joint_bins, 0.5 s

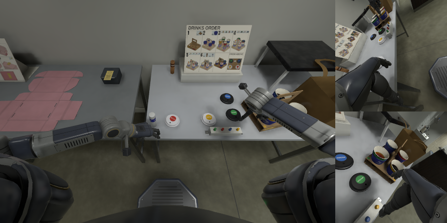R joints 72 73 -104 95 34 -85 105, 460 -439 145, 2 0 -100, 32 -95 0, 96, tips 15 -13 123, 24 106 124, 6 106 125, -10 40 66, -22 39 60. L joints 64 66 -123 110 63 -34 -12, 353 102 84, -1 0 -100, -40 92 1, 96, tips 15 12 123, 23 -105 124, 6 -106 126, -10 -40 66, -22 -39 59. Torso joints 672. Base. Head 0 56. Camera 104 -1 721, 56 0 -83, 0 -100 0

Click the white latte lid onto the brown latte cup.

54 106 139 105 123 90 172 255 128 128 128 128 128 128 128 128 128 128 128 128 128 128 128 128 128 128 128 127 128 128 255 128 128 128 128 128 128 128 128 128 128 128 128 128 128 128 128 128 128 128 128 128
